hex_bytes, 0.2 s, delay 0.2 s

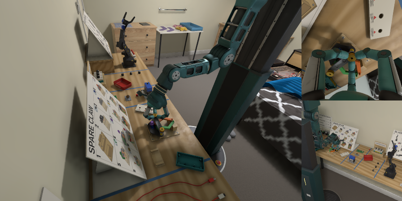R 47 511 483, 1 100 0, 82 -1 58, 17, tips 0 -18 136, 15 9 136, -13 8 136. Base. Camera 565, 3 64 77, 100 -5 0

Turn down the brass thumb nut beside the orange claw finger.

8038017E97FC803585DC58007F180381B8118017F2807801800800800
